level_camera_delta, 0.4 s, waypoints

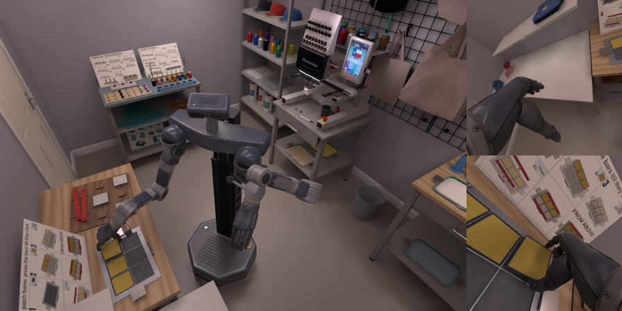R -611 1172 688, -16 99 5, -82 -10 -56, 56, tips 15 -2 124, 15 95 125, 6 45 63, -10 43 56, -22 42 51. L 28 860 555, 0 100 0, 43 0 90, 96, tips 15 12 123, 21 -106 124, 4 -106 125, -12 -107 122, -28 -104 102. Base. Camera 1203, 0 65 76, 100 0 0

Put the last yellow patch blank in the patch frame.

R502506500501500500485t500509501i500492501m500500500r500499500l501499500 L500500500500500500500 B500500500
